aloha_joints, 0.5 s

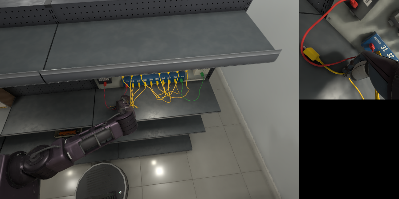R joints 78 80 -123 90 23 -19 81, 435 -470 1063, 5 -5 -100, 97 -22 6, 0, tips 11 33 105, 21 37 104, 2 42 106, -11 38 103, -23 40 92. Torso joints 940. Base. Camera -105 -497 2001, 48 -14 -87, -29 -96 -1
[1.362, 1.390, -2.143, 1.565, 0.399, -0.331, 1.416, 0.00, 0.011, 0.033, 0.105, 0.021, 0.037, 0.104, 0.002, 0.042, 0.106, -0.011, 0.038, 0.103, -0.023, 0.040, 0.092, 0.940, 0.000, 0.000, 0.000]

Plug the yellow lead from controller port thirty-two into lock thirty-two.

[1.323, 1.407, -2.103, 1.600, 0.360, -0.416, 1.511, 0.00, 0.015, 0.056, 0.095, 0.016, 0.030, 0.100, 0.004, 0.034, 0.103, -0.011, 0.038, 0.103, -0.023, 0.040, 0.092, 0.939, 0.000, 0.000, 0.000]
